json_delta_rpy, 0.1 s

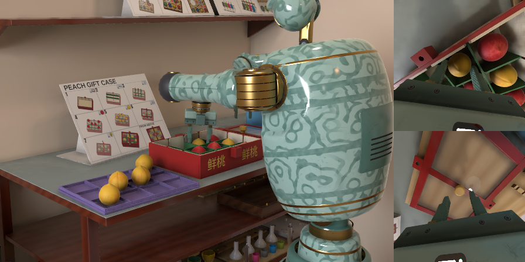R 626 -332 98, 0 0 -100, -71 -70 0, 46. L 564 -15 50, 8 0 -100, -69 -72 -6, 55. Base. Camera -762 1310 523, 69 -69 -22, -70 -71 0

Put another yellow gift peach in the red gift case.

{"left": {"position": {"x": 1.5, "y": -1.4, "z": 7.0}, "grip": 0.58}}
